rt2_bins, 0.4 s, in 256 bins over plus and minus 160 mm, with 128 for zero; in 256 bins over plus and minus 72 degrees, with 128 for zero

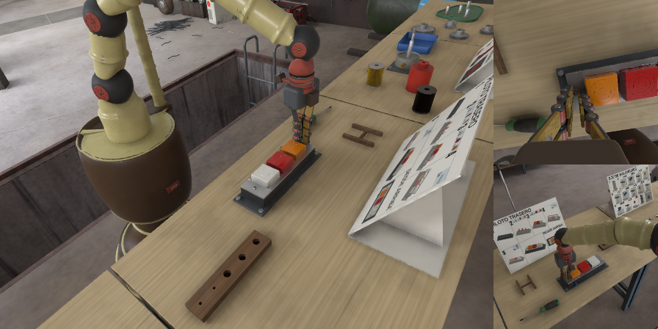R 620 208 64, 0 0 -100, -17 -99 0, 8. Base. Camera 1005 -462 628, -51 56 -65, 78 62 -8

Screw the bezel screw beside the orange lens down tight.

0 128 128 128 128 128 123 254 128 128 128
